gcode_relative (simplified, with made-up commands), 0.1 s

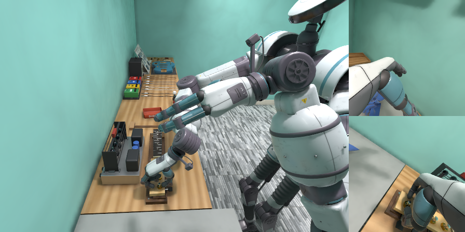R 699 127 49, -1 0 -100, 99 -13 -1, 14, tips 21 33 134, 26 81 135, 9 54 93. L 659 297 507, 60 -57 -56, -71 -70 -5, 119, tips 21 14 152, 30 -130 154, 6 -130 154. Base. Camera 764 725 738, -18 -85 -49, -98 19 3

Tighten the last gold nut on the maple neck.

T1 G91 G1 X-0.7 Y1.0 Z0.1 A0.0 B0.0 C0.0 S12.2
T1 M100 (thumb) 1.1 1.0 -0.3
